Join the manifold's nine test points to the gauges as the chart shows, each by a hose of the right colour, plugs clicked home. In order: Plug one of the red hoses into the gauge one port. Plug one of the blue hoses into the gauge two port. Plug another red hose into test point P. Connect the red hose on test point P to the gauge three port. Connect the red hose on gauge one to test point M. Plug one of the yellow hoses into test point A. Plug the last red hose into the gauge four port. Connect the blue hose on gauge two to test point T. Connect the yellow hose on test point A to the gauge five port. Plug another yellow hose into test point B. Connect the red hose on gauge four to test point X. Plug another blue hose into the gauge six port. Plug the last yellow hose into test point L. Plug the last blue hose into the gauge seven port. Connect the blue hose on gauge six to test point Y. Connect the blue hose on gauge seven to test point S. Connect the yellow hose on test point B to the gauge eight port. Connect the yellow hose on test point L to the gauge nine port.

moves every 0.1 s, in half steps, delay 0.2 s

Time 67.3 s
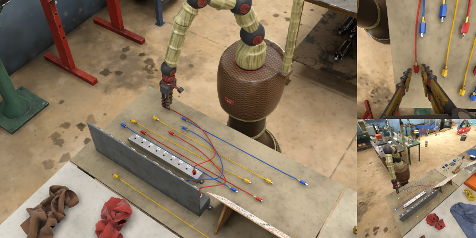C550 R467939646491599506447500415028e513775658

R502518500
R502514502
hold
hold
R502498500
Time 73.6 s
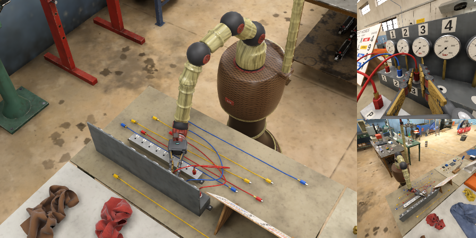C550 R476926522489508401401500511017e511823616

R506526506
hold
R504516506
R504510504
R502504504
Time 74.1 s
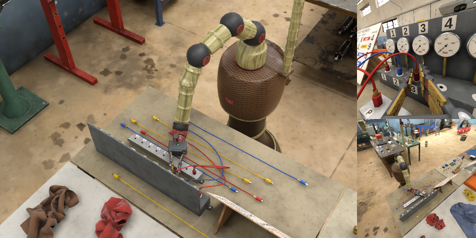C550 R476927522489507401401499511017e511825615

R502498502
R500494502
hold
hold
R500494504500502500511
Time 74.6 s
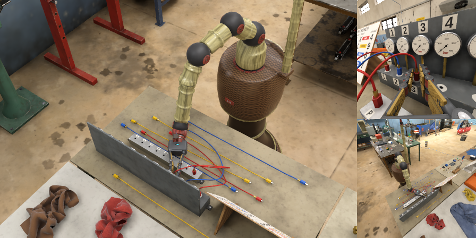C550 R476927521489510401401500511017e511823616

hold
hold
hold
hold
hold
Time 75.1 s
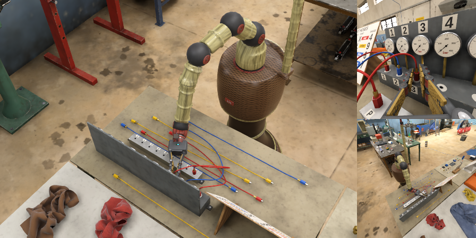C550 R476927521488510401401500512017e511823616

hold
hold
R504494514
R507490540500498500500
R508482570502496500500
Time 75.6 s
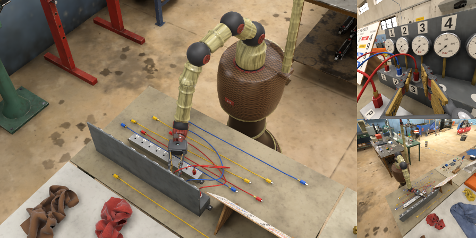C550 R476927522488510401401500512028e511822616

R510472596506494500500
R509460608512488498500
R503454612522482497500
R498456606534474499500
R494464594544468501500
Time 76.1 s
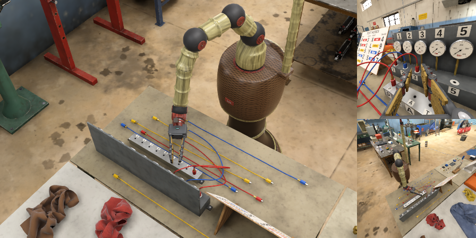C550 R478920544494517402400500506028e508811628

R488476582552464503500
R484484572554462507500
R482490566556462511500
R483494560556462515500
R483498558554460521500
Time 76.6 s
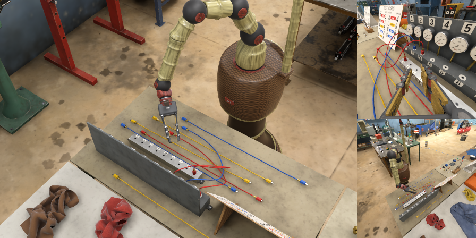C550 R475914567520557420403500476028e509786646

R485500558551460525500
R487502560551462527500
R487506562549462529500
R489512562545462533500
R489520564543460537500
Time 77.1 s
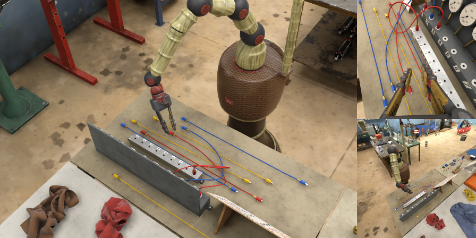C550 R471915584524590464417500444028e514775644

R489532564539462537500
R491550558533466537500
R495558544523474529500
R499556524514484518500
R500540510
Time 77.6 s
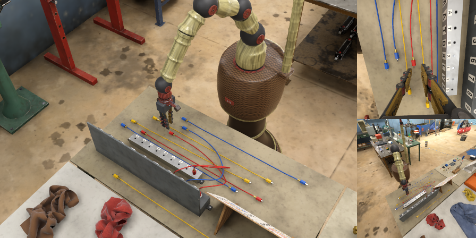C550 R467925600498600501440500420028e520773638

R500518502502498504500
hold
R502496502
hold
hold
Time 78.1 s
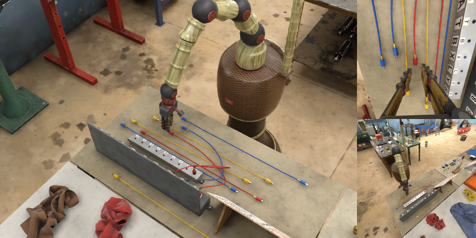C550 R467933602492600505444500417028e519777634

R516512492502500500500
R532526485
R536536483
R528536487500502500500
R516532494
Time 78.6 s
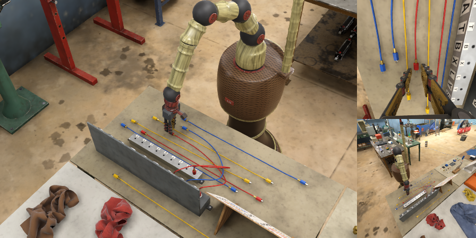C550 R471937600492599506444500417028e520779632

R504524500
R500516502
R500512502
hold
R502500504
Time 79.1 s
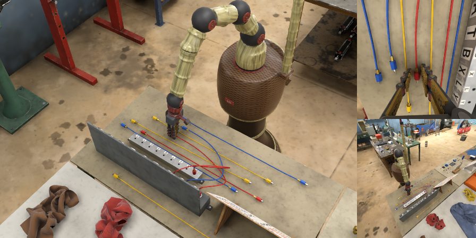C550 R474945599492599507443501418028e519784627

hold
hold
R502500502500500500472
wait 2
R502500502502500500500
hold
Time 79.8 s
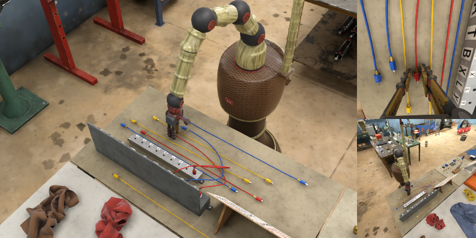C550 R474945599492599506443500418028e518785627

hold
hold
hold
R504494504
R504474502500500498500
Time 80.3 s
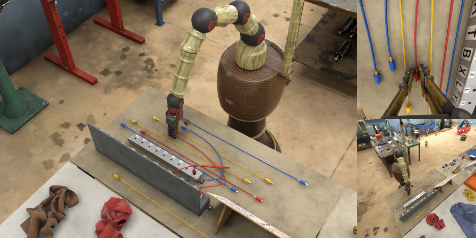C550 R474945598491599506443500418017e518785627

R502446498496504496500
R504418490490510490500
R508404480484518480500
R513408468477526471500
R517424460469532465500
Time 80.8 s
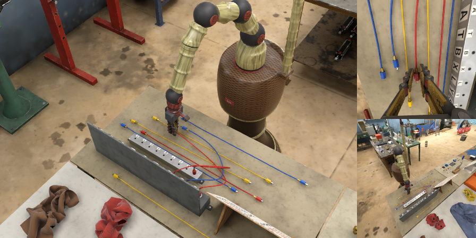C550 R475935597495600503440500420017e521778631

R519440458461536463500
R519452456457538465500
R523462459453538467500
R523470461451538471500
R525478463449538475500
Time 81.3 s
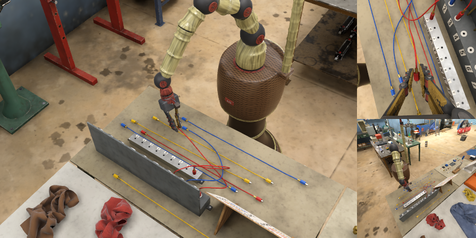C550 R480917587521594472419501441017e521770642

R525482463446538479500
R525488461446538483500
R525494459446538487500
R525504451446538491500
R521512442446538495500
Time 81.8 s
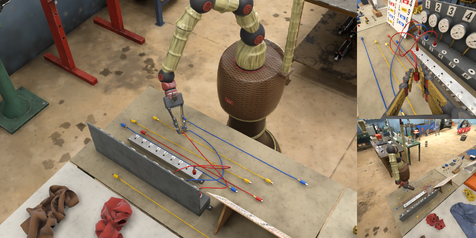C550 R486911576522564427404500471017e517776649

R516524426448536497500
R510536412454532501500
R504546408466526503500
R500546412478518501500
R500540430488512502500
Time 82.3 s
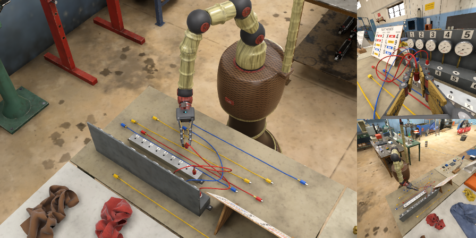C550 R491916557497522403400500503017e512800637

R499530454494506502500
R498514480
R498502496
hold
hold
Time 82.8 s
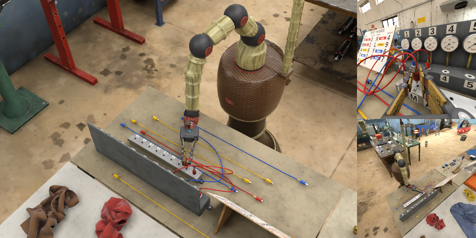C550 R490926540488510401401500512017e514817623

hold
hold
hold
R500504502
R498510504
R498510504
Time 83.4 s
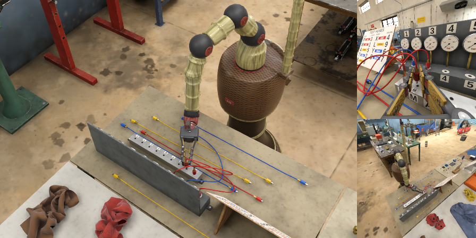C550 R490926540488511401401500512017e514817623

R500510504
R502510504
R502510502
R504514504
R504520504
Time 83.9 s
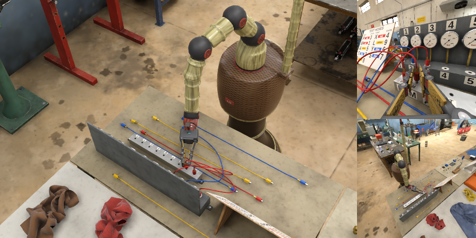C550 R490930540488510401401500512017e513820622

R504522504
R506524504
R506526504
hold
hold
